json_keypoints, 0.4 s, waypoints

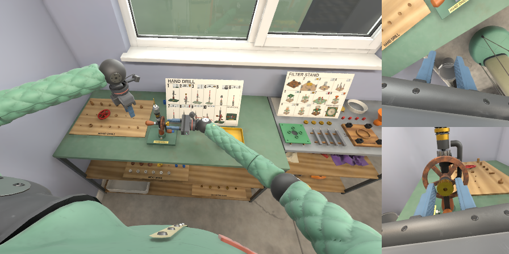R 689 298 145, -20 98 1, 97 20 16, 35. L 570 425 337, 0 0 -100, -56 -83 0, 34. Base. Camera 135 26 896, 59 15 -79, 25 -97 0
{"right": {"points": [712.8, 180.9, 144.7, 661.8, 292.9, 141.0, 715.2, 303.9, 149.7]}, "left": {"points": [569.6, 424.9, 456.7, 554.4, 402.6, 336.7, 584.7, 447.4, 336.8]}, "base": [0.0, 0.0, 0.000]}

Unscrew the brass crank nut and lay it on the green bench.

{"right": {"points": [712.5, 180.8, 145.2, 668.1, 294.2, 163.4, 709.0, 302.6, 127.3]}, "left": {"points": [569.7, 424.4, 456.8, 554.7, 402.3, 336.7, 585.0, 447.0, 336.8]}, "base": [0.0, 0.1, 0.000]}
